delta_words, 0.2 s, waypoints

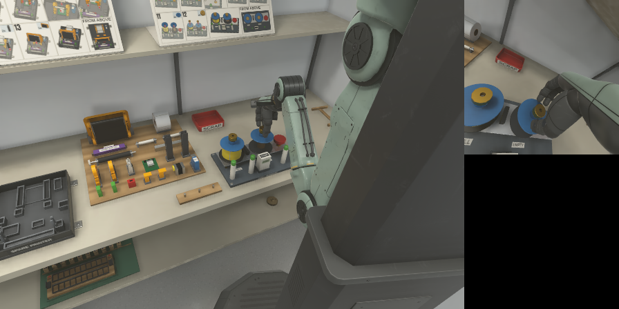R 152 621 851, 0 100 0, -12 0 99, 45, tips 19 24 149, 31 88 150, 9 89 150, -14 50 76. Base. Camera 747, 4 67 75, 100 -6 0

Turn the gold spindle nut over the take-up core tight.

R right 1 tipaway 0 close 4t500501500i500499500m500498500r500499503 B500500500
